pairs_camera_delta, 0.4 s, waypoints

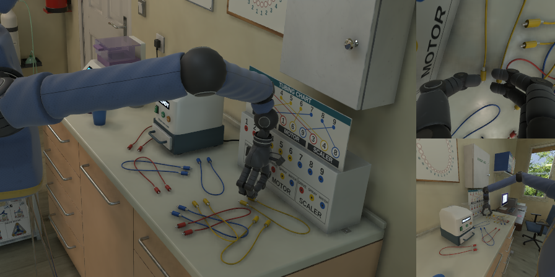R 149 182 1890, -12 92 36, -58 23 -78, 17, tips 0 -20 157, 15 20 159, -15 20 159. Base. Camera 1909, 5 -90 -44

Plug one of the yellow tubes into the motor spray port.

position x=+11 y=+20 z=+3 rotation rx=+0.0 ry=-1.9 rz=-1.4 grip=+1 thumb thumb_x=+0 thumb_y=-1 thumb_z=+2 index index_x=+0 index_y=+0 index_z=+1 middle middle_x=+0 middle_y=+0 middle_z=+1 | base forward=+0 left=+0 turn_left=+0.0
